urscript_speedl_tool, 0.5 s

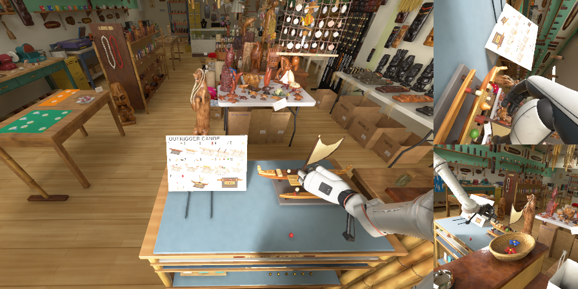R 438 598 507, 46 48 75, -85 -2 53, 65, tips 21 23 177, 33 112 178, 8 106 178, -14 57 94, -30 55 84. Base. Camera 804, 0 62 78, 100 0 0

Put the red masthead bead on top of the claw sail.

speedl(in_tool([0.070, 0.004, -0.056, 0.66, 0.18, -0.07]), a=5)
rq_move(199)
set_thumb([0.000, 0.026, 0.000])
set_index([0.000, -0.032, 0.000])
set_middle([0.002, -0.022, 0.000])
set_ring([0.000, 0.000, 0.000])
set_little([0.000, 0.000, 0.000])
set_base([0.000, 0.000, 0.000])
